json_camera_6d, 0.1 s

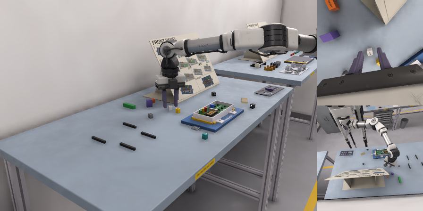R 48 -6 1178, 2 94 35, 96 -11 25, 36. Base. Camera 416, 0 -94 -34
{"arm": {"position": [0.048, -0.006, 1.178], "rotation": [-0.272, -0.328, 0.905, 0.962, -0.115, 0.247], "gripper": 0.036}, "base": [0.000, 0.000, 0.000]}

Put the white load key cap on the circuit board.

{"arm": {"position": [0.048, 0.000, 1.180], "rotation": [-0.271, -0.328, 0.905, 0.962, -0.114, 0.247], "gripper": 0.036}, "base": [0.000, 0.000, 0.000]}
